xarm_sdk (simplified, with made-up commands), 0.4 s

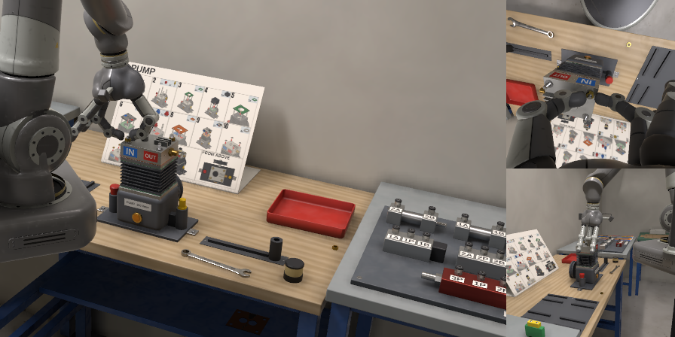R 337 271 1001, 16 -3 -99, -74 66 -14, 13, tips 0 -19 158, 30 124 157, 0 17 160, -30 123 158. Base. Camera -183 -1186 1596, 47 79 -39, 88 -47 9
arm.set_servo_cartesian([336.9, 271.0, 1000.7, -171.9, 5.0, -131.1])
arm.set_gripper_position(70)
arm.move_thumb(0.0, -19.2, 158.0)
arm.move_index(30.3, 124.3, 157.2)
arm.move_middle(0.0, 16.8, 160.1)
arm.move_ring(-30.3, 123.4, 158.2)
base.move(0.0, 0.0, 0.0)

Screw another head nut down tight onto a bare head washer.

arm.set_servo_cartesian([336.8, 270.1, 1000.3, -170.7, -2.3, -86.2])
arm.set_gripper_position(73)
arm.move_thumb(0.0, -19.9, 158.1)
arm.move_index(30.3, 124.5, 157.4)
arm.move_middle(0.0, 17.4, 160.6)
arm.move_ring(-30.3, 125.4, 156.2)
base.move(-0.1, 0.0, 0.0)
